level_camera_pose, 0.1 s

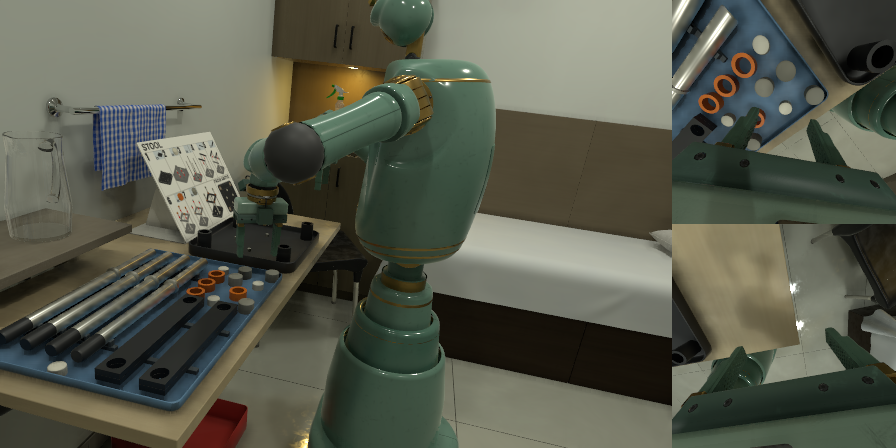R -13 332 1548, 0 100 0, 19 0 98, 110. L -137 376 954, -2 100 0, 91 2 40, 68. Base. Camera 1231, 3 29 96, 99 -11 0
R497583637500600500519500598110 L466594489498600500591502540068 B500500500

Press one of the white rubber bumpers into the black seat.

L467599487499600500591501541036
